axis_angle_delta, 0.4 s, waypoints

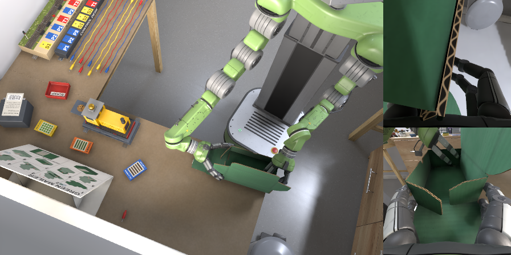R 567 -59 849, -22 94 -28, 97 23 0, 126, tips 18 -76 146, 18 77 145, -18 77 145, -18 -77 145. L 545 157 856, 74 8 -66, -25 96 -16, 6, tips 18 13 141, 18 -9 140, -18 -11 146, -18 8 145. Base. Camera 1019 27 2281, -33 -19 -92, -55 84 2

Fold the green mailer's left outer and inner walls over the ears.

right position: 0.0 0.0 0.0; rotation: -0.14 0.09 -0.99 0.2; gripper: 12.2; thumb: 0.0 0.4 0.2; index: 0.0 -0.5 0.3; middle: 0.0 0.0 0.0; ring: 0.0 0.0 0.0
left position: -0.1 0.0 -1.1; rotation: 0.97 -0.24 0.06 10.1; gripper: 1.7; thumb: 0.0 0.6 0.3; index: 0.0 -0.5 0.1; middle: 0.0 2.0 -0.9; ring: 0.0 -1.8 -0.8
base: 0.0 0.0 0.0
